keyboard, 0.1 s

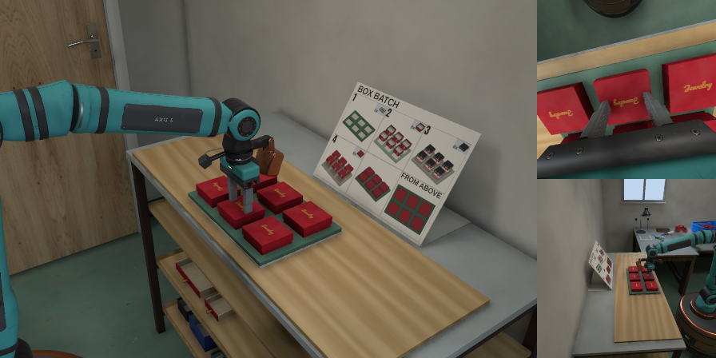R -70 707 1102, 0 100 0, -57 0 82, 58. Camera 780, 0 50 86, 100 0 0

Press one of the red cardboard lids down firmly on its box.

> r4
